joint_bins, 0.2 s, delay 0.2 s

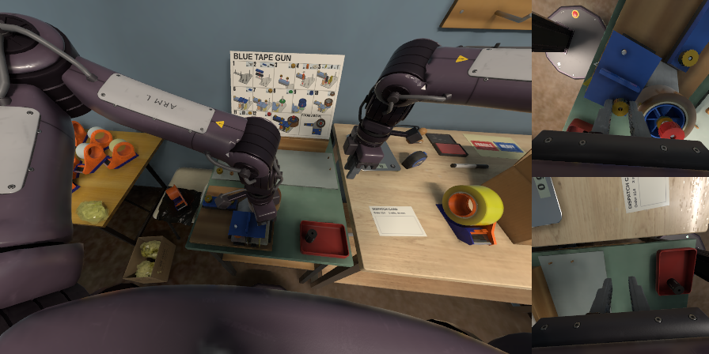R joints 128 39 -125 104 -74 25 60, 483 -208 1033, 0 -1 -100, -100 0 0, 25. L joints 113 21 -110 123 -68 12 123, 347 41 961, 0 0 -100, 92 39 0, 24. Torso joints 735. Base. Head 6 53. Camera 130 6 1438, 60 6 -80, 10 -100 0

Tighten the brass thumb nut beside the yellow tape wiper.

128 128 128 128 128 128 128 57 134 125 121 128 136 132 38 33 128 128 128 128 128 128
